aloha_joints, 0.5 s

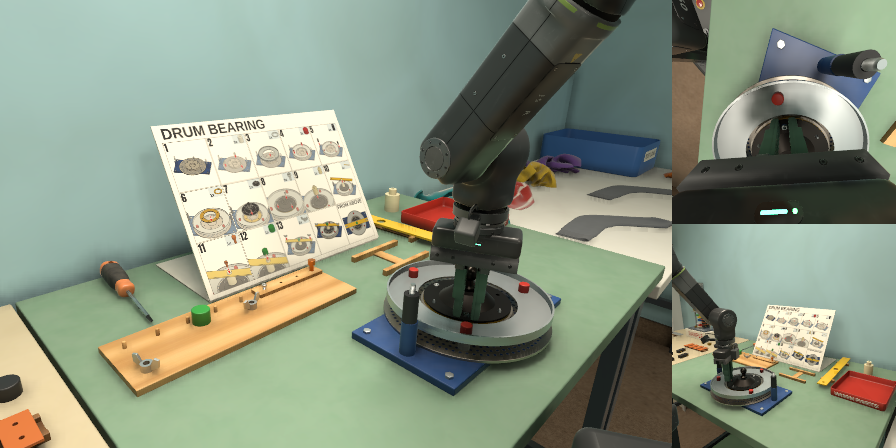R joints 38 29 113 0 37 57, 293 -266 905, 0 0 -100, 100 -9 0, 13. Torso joints 464. Base. Camera 320 348 1239, 24 -91 -34, -96 -27 2
[0.666, 0.510, 1.977, 0.000, 0.650, 0.993, 0.12, 0.464, 0.000, 0.000, 0.000]

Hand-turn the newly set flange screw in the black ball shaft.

[0.682, 0.515, 1.981, -0.004, 0.646, -0.106, 0.12, 0.464, 0.000, 0.000, 0.000]
